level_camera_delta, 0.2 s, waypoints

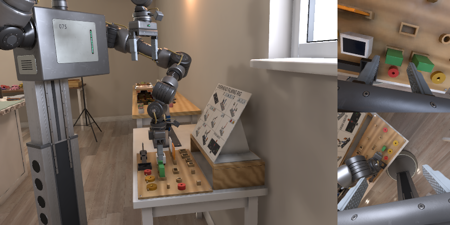R -87 3 1047, 0 100 0, -54 0 -84, 110. L -58 433 1185, 0 100 1, 12 1 -99, 56. Base. Camera 512, -1 20 98, 100 4 0

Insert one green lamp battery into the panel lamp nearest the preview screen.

R500500501 L500500501500499500500 B500500500
